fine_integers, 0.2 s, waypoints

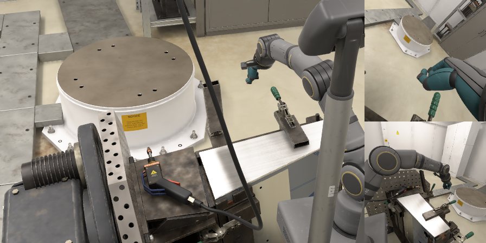R 621 142 976, -9 4 -100, 100 1 -9, 0, tips 29 55 85, 18 35 54, 4 34 54. Camera -1010 616 2075, 80 -11 -59, -16 -99 -3
62142,14227,97570,-21481,-21689,491,0,2892,5472,8548,1756,3518,5375,441,3407,5354

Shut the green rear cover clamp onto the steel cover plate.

60255,21158,98678,-20252,-19810,443,0,2880,5511,8528,1761,3578,5343,437,3430,5363
